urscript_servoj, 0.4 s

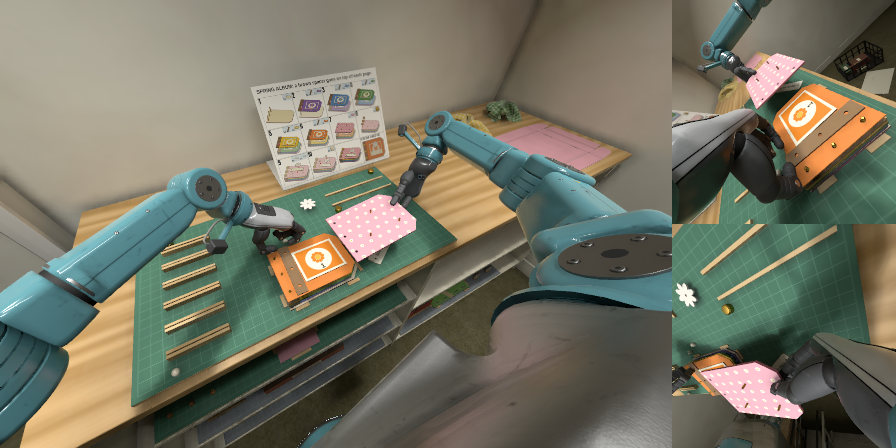R joints 52 64 -37 57 113 -111 66, 415 -425 97, -27 96 -8, -1 -8 -100, 0, tips 16 39 124, 21 52 126, 4 53 124. L joints 83 -7 -81 55 96 -62 -46, 494 -151 53, 0 0 -100, 16 99 0, 14, tips 17 -27 107, 18 -67 108, 6 -44 74. Torso joints 260. Base. Head -37 47. Camera 151 -48 494, 54 -41 -73, -60 -80 0
servoj([0.9054, 1.1232, -0.6527, 0.9879, 1.9635, -1.9425, 1.1538]) # right
rq_move(255) # right
set_thumb([0.016, 0.039, 0.124]) # right
set_index([0.021, 0.052, 0.126]) # right
set_middle([0.004, 0.053, 0.124]) # right
servoj([1.4535, -0.1166, -1.4094, 0.9571, 1.6763, -1.0810, -0.7983]) # left
rq_move(219) # left
set_thumb([0.017, -0.027, 0.107]) # left
set_index([0.018, -0.067, 0.108]) # left
set_middle([0.006, -0.044, 0.074]) # left
set_torso([0.260])
set_base([0.000, 0.000, 0.0000])
set_head([-0.6441, 0.8212])

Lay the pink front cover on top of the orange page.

servoj([0.9051, 1.1201, -0.6540, 0.9826, 1.9620, -1.9426, 1.1502]) # right
set_thumb([0.021, 0.074, 0.106]) # right
set_index([0.019, 0.027, 0.112]) # right
set_middle([0.005, 0.044, 0.119]) # right
servoj([1.4569, -0.1181, -1.4797, 0.9348, 1.7379, -1.0290, -0.8300]) # left
rq_move(218) # left
set_thumb([0.018, -0.027, 0.107]) # left
set_torso([0.261])
set_base([0.000, 0.000, 0.0003])
